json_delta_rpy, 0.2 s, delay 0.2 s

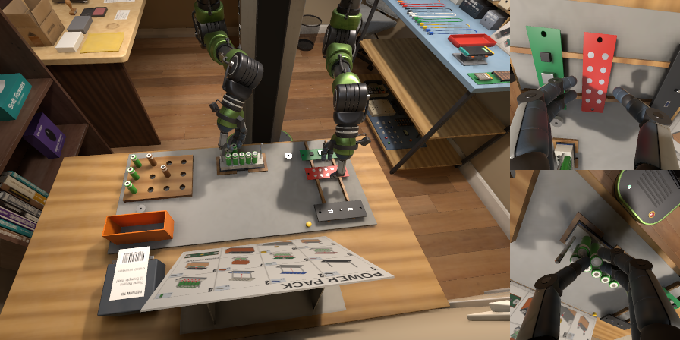R 421 -191 101, 7 2 -100, -70 71 -3, 9, tips 0 -14 145, 12 12 147, -12 13 146. L 507 123 63, -2 -1 -100, 100 0 -2, 52, tips 0 35 146, 12 -34 147, -12 -34 147. Base. Camera 900 -199 688, -54 9 -84, 12 99 3

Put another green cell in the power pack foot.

{"right": {"grip": 0.00, "thumb": {"thumb_x": 0.0, "thumb_y": 1.4, "thumb_z": -0.3}, "index": {"index_x": 0.0, "index_y": -1.6, "index_z": -1.0}, "middle": {"middle_x": 0.0, "middle_y": -1.4, "middle_z": 0.0}}, "left": {"position": {"x": 0.2, "y": 0.3, "z": -0.1}}}
